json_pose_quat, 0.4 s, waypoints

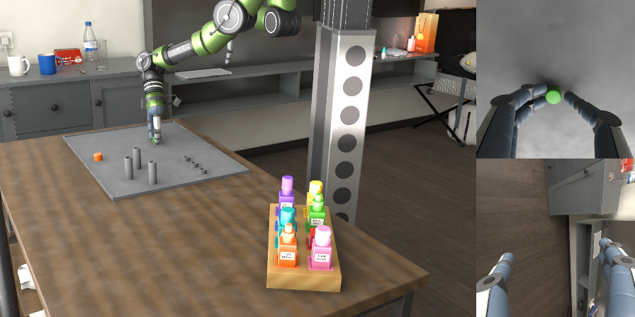R 225 -541 225, 26 -58 -77, 31 -71 63, 126, tips 0 -75 146, 12 74 147, -12 74 147. L 486 7 25, 1 -5 -100, -16 99 -5, 26, tips 0 22 145, 12 -22 146, -12 -21 147. Base. Camera 430 1627 574, -12 -92 -36, -99 12 2
{"right": {"position": [0.225, -0.541, 0.225], "rotation": [0.328, 0.921, 0.196, 0.071], "gripper": 0.126, "thumb": [0.000, -0.075, 0.146], "index": [0.012, 0.074, 0.147], "middle": [-0.012, 0.074, 0.147]}, "left": {"position": [0.486, 0.007, 0.025], "rotation": [0.001, -0.080, 0.996, -0.026], "gripper": 0.026, "thumb": [0.000, 0.022, 0.145], "index": [0.012, -0.022, 0.146], "middle": [-0.012, -0.021, 0.147]}, "base": [0.000, 0.000, 0.000]}

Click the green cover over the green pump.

{"right": {"position": [0.225, -0.541, 0.224], "rotation": [0.329, 0.921, 0.196, 0.071]}, "left": {"position": [0.486, 0.007, 0.024], "gripper": 0.011, "thumb": [0.000, 0.014, 0.145], "index": [0.012, -0.014, 0.146], "middle": [-0.012, -0.013, 0.147]}}
